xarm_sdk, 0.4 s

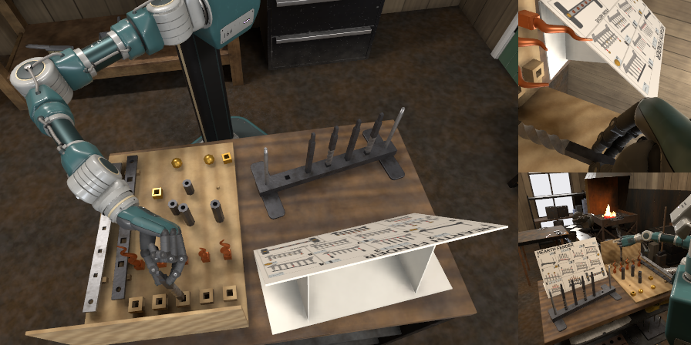R 536 -582 186, 72 -56 -42, 61 79 0, 7, tips 16 36 125, 22 57 126, 4 57 126, -10 40 66, -22 39 60. Base. Camera 799 -569 823, -39 36 -85, 72 70 -4
arm.set_servo_cartesian([536.0, -581.7, 186.2, -179.7, 65.3, 142.7])
arm.set_gripper_position(58)
arm.move_thumb(15.5, 35.6, 125.3)
arm.move_index(21.7, 57.3, 126.4)
arm.move_middle(4.0, 56.9, 126.3)
arm.move_ring(-9.8, 40.3, 66.2)
arm.move_little(-21.6, 39.1, 59.8)
base.move(0.0, 0.0, 0.0)

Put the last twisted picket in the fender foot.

arm.set_servo_cartesian([527.7, -522.0, 261.2, -171.1, 55.4, 171.3])
arm.set_gripper_position(0)
arm.move_thumb(15.7, 56.5, 117.7)
arm.move_index(20.6, 47.1, 122.3)
arm.move_middle(4.4, 47.6, 122.1)
arm.move_ring(-9.3, 40.4, 65.9)
arm.move_little(-21.8, 39.1, 59.5)
